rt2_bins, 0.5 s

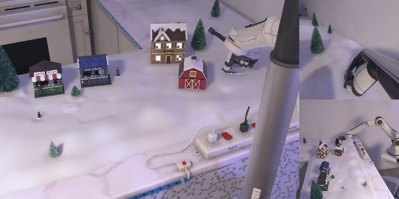R 795 345 24, 23 29 -93, 92 -37 11, 0, tips 24 52 154, 26 77 156, 9 64 92, -15 60 81, -31 59 74. Camera -581 173 824, 76 29 -58, 36 -93 0

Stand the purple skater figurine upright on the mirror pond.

0 128 128 120 128 128 128 254 128 128 128 128 128 128 128 128 128 128 128 128 128 128 128
